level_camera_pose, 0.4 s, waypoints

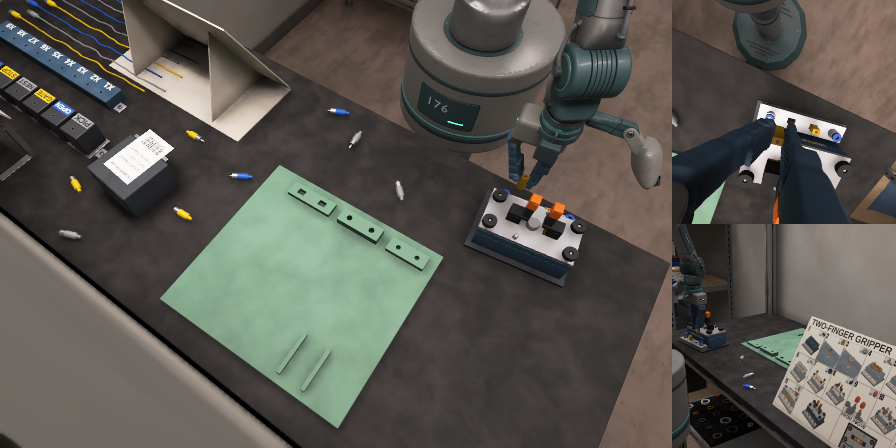R 342 704 486, 1 100 -1, 89 -2 -46, 13. Base. Camera 810, -1 87 49, 100 1 0
R585676372501600499589498454013 B500500500

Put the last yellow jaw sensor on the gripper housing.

R591686369503600498589496454008 B501500500
